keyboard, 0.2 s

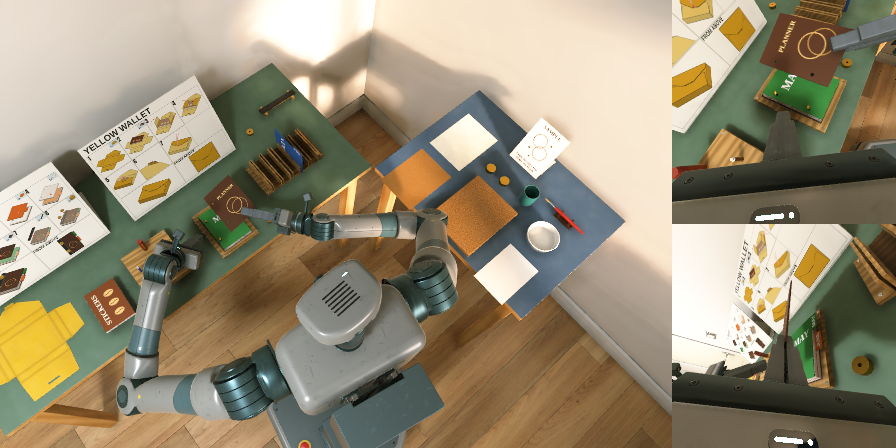R -241 1532 684, -94 20 28, 26 94 21, 2. L -385 1547 594, 17 76 62, 96 0 -27, 0. Base. Camera 1628, 3 92 39, 100 -3 0

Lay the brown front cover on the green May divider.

R> a12 f15 s21 k5 j6 x2
